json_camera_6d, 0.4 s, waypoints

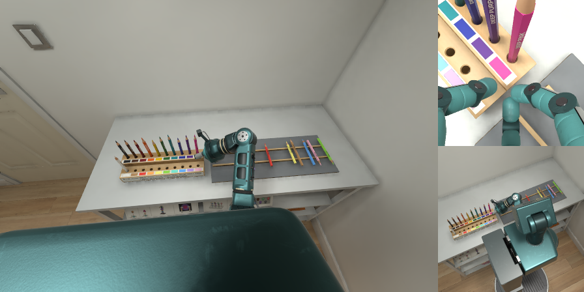R -62 41 751, -41 22 89, 86 -22 45, 12, tips 0 -26 152, 8 4 152, -8 4 153. Base. Head 85 52. Camera 717, 0 -62 -79
{"arm": {"position": [-0.062, 0.041, 0.751], "rotation": [-0.293, -0.951, 0.099, 0.864, -0.219, 0.454], "gripper": 0.012, "thumb": [0.000, -0.026, 0.152], "index": [0.008, 0.004, 0.152], "middle": [-0.008, 0.004, 0.153]}, "base": [0.000, 0.000, 0.000], "head": [1.483, 0.906]}

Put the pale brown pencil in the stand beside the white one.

{"arm": {"position": [0.016, 0.021, 0.797], "rotation": [-0.166, -0.861, 0.481, 0.985, -0.127, 0.112], "gripper": 0.012, "thumb": [0.000, -0.025, 0.152], "index": [0.007, 0.004, 0.152], "middle": [-0.007, 0.004, 0.153]}, "base": [0.000, 0.000, 0.000], "head": [1.481, 0.907]}
